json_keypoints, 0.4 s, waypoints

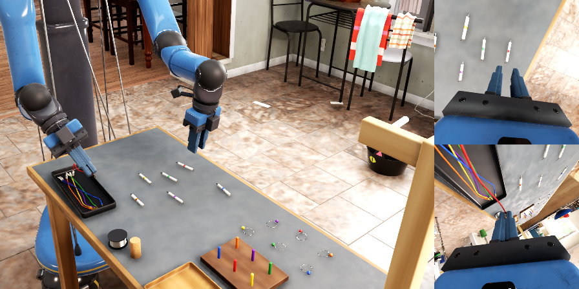R 587 -265 97, 70 23 -68, 7 92 38, 3. L 632 31 89, -21 -4 -98, -20 98 0, 22. Camera 1544 -678 719, -67 57 -48, 64 77 3
{"right": {"points": [503.2, -292.4, 178.3, 586.7, -275.5, 93.0, 588.2, -254.7, 101.6]}, "left": {"points": [656.3, 36.3, 206.7, 627.5, 51.9, 89.3, 635.7, 11.0, 89.3]}}

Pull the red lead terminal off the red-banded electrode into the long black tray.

{"right": {"points": [528.2, -289.6, 118.0, 612.2, -271.7, 33.5, 613.5, -253.3, 41.1]}, "left": {"points": [655.8, 37.0, 207.5, 627.8, 52.3, 89.9, 635.9, 11.4, 90.1]}}
